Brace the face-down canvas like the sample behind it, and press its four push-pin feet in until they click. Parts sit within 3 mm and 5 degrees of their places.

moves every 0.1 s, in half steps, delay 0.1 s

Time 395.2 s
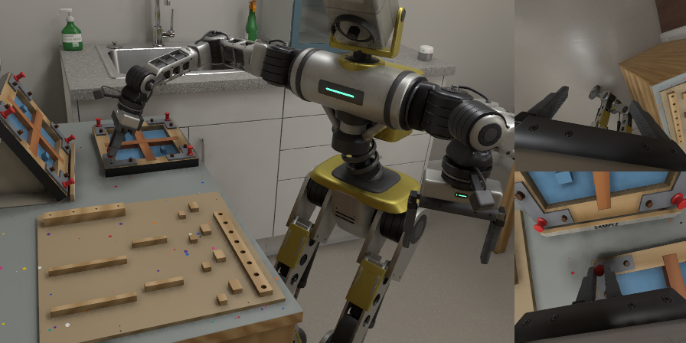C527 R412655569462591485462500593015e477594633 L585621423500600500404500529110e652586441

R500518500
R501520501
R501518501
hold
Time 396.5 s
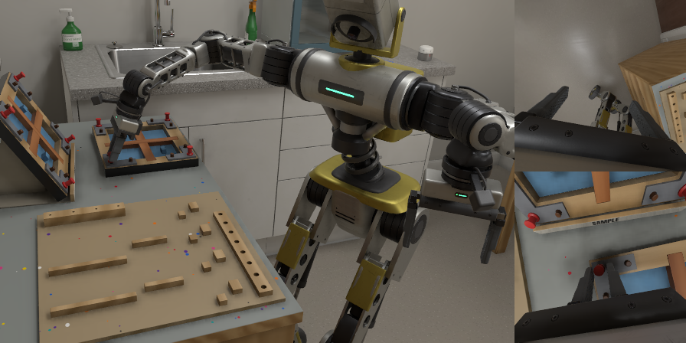C527 R411657569467594487463500593024e475593631 L585621423500600500404500529110e652586441

R500478500510500474500
R500490500510500474500
R500498500510500474500
R500498500510500474500
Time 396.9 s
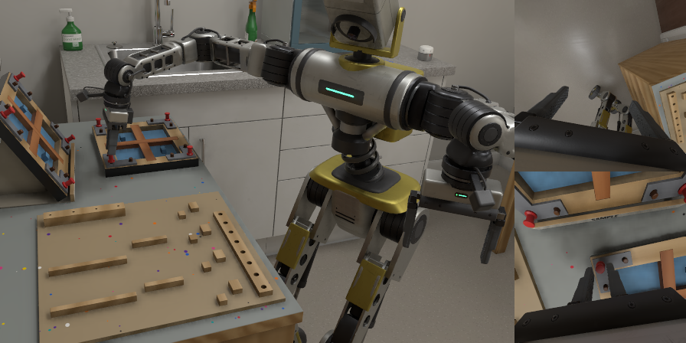C527 R411653569486599494463500593024e468591625 L585621423500600500404500529110e652586441

R501498499509500481500
hold
hold
R499500501500500500500
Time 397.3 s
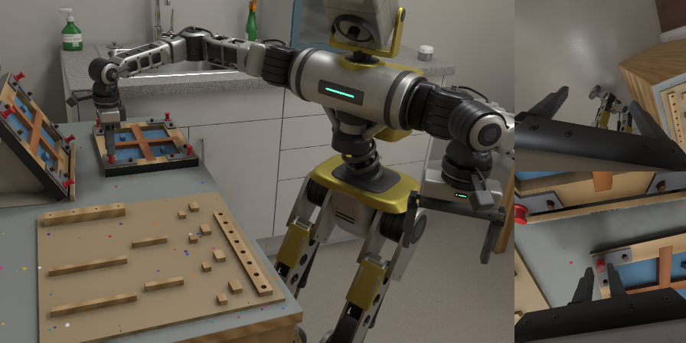C527 R412652569500600500462500593024e463589619 L585621422500600500404500529110e652586441

R499500501500500500476
R500500500
hold
hold
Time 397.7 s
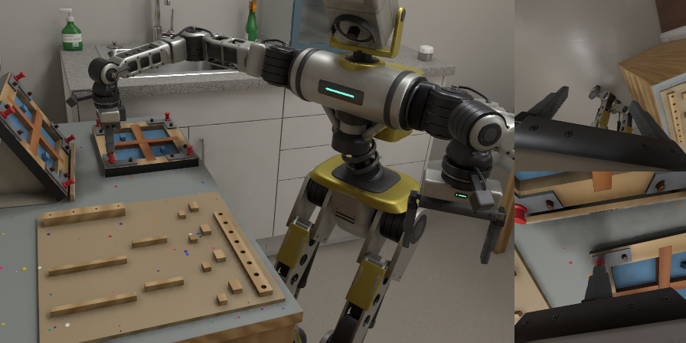C527 R412652569500600500462500593000e463589619 L585621423500600500404500529110e652586441

R500504500
R500512500
R500514500
R500510500
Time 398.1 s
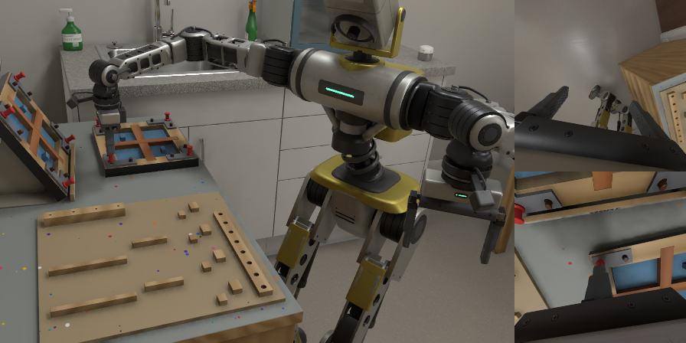C527 R412653569500600500462500593000e463589619 L585621423500600500404500529110e652586441

R502520504
R505540510
R506548511
R505540510
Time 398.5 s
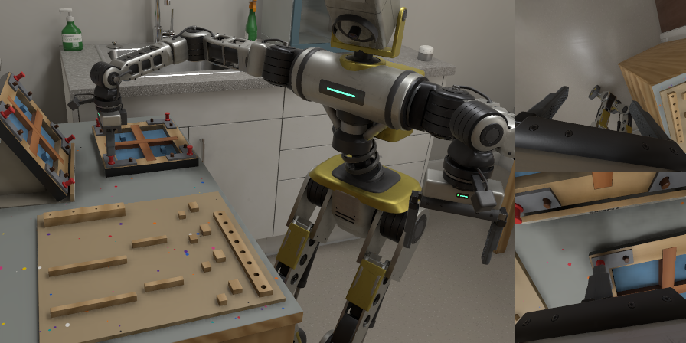C527 R412655569498600499462500593000e463589619 L586621422500600500404500529110e652586441

hold
hold
R502516504
R500490503503500494510
R499458516500496497500
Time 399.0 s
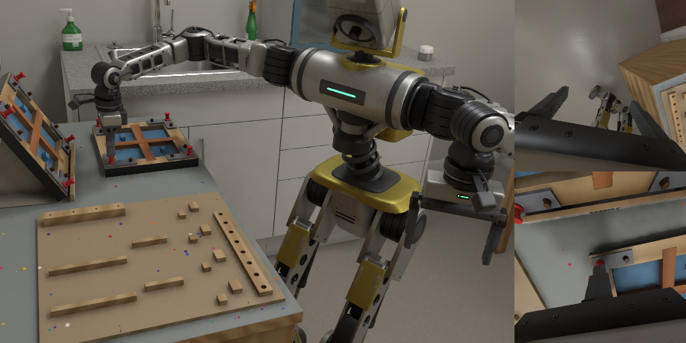C527 R412655569499600500462500593000e463589619 L586621422500600500404500529110e652586442

R501428531500490500518
R503426552500486500500
R504434566500482500519
R506440576500480500500e532516530
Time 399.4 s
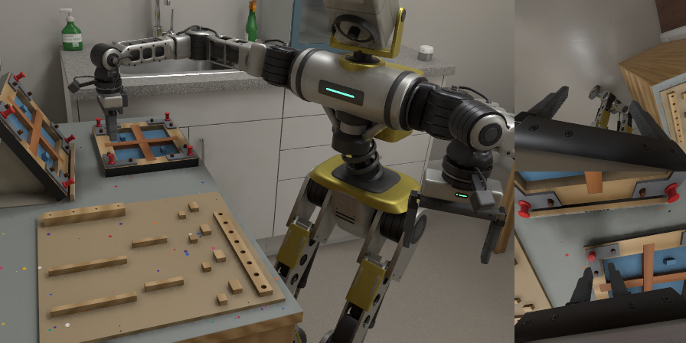C527 R412643576500600500457500590028e466590623 L585621422500600500404500529110e652586441

R506442576500480500540e526518524
R504444572500480500540e521514519
R504450566501482499533e513506512
R503470541e506502505
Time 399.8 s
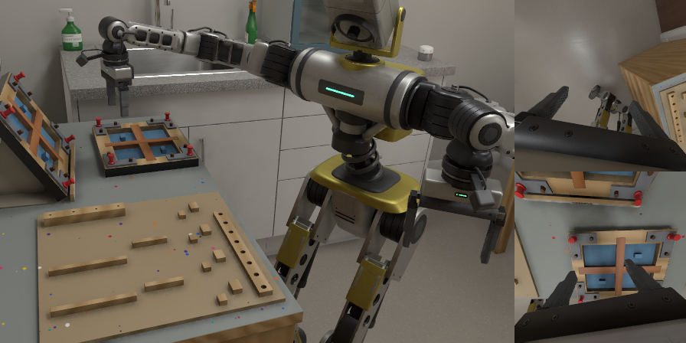C527 R413629592500600499443501582087e473593629 L585621423500600500404500529110e652586441

R501490514e500500500
R499500501501500501500
hold
R501502499500500500500
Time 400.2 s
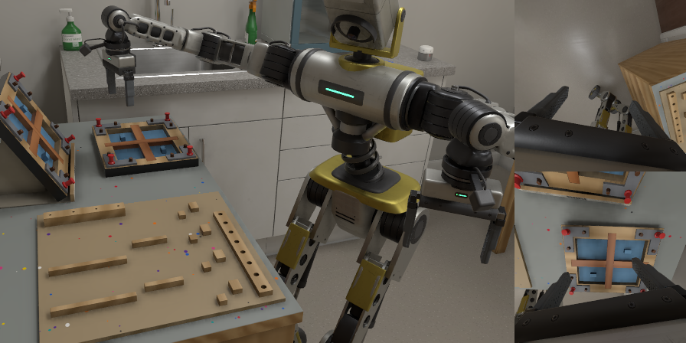C527 R413625598500600500440500580110e474593630 L585621422500600500404500529110e652586441

hold
R500500500
hold
hold
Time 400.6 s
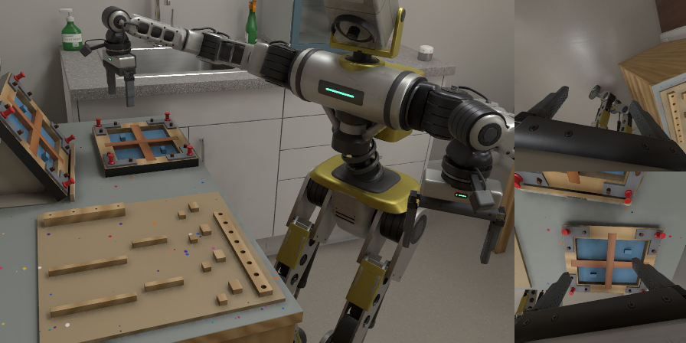C527 R414625598500600500440500580110e474593630 L585621423500600500404500529110e652586441

hold
hold
hold
hold
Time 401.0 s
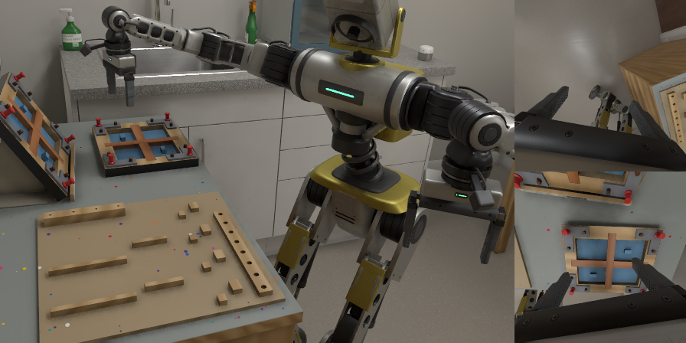C527 R414625598500600500440500580110e474593630 L585621423500600500404500529110e652586441

hold
hold
hold
hold
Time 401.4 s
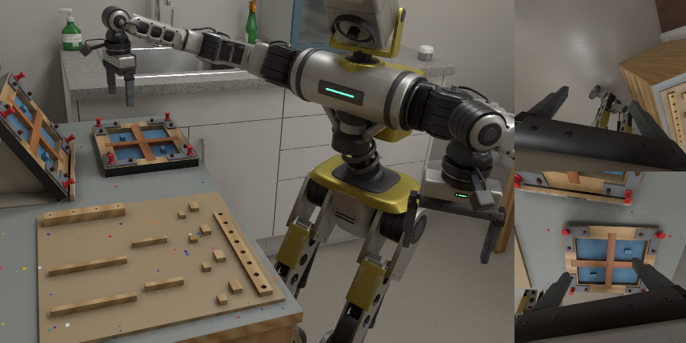C527 R414625598500600500440500580110e474593630 L585621423500600500404500529110e652586441

done
